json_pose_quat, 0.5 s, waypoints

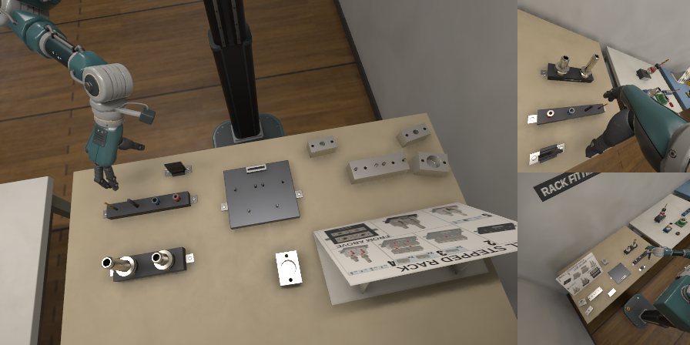R 386 -333 185, 0 1 -100, 76 -65 0, 96, tips 15 -12 123, 23 106 124, 6 106 125, -10 40 66, -21 39 60. Base. Camera 755 -38 869, -38 3 -93, 20 98 -5
{"arm": {"position": [0.386, -0.333, 0.185], "rotation": [0.003, -0.909, -0.418, -0.001], "gripper": 0.096, "thumb": [0.015, -0.012, 0.123], "index": [0.023, 0.106, 0.124], "middle": [0.006, 0.106, 0.125], "ring": [-0.010, 0.040, 0.066], "little": [-0.021, 0.039, 0.060]}, "base": [0.000, 0.000, 0.000]}

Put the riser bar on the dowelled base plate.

{"arm": {"position": [0.388, -0.333, 0.185], "rotation": [0.001, -0.908, -0.418, 0.001], "middle": [0.005, 0.106, 0.125]}, "base": [0.033, 0.052, 0.227]}
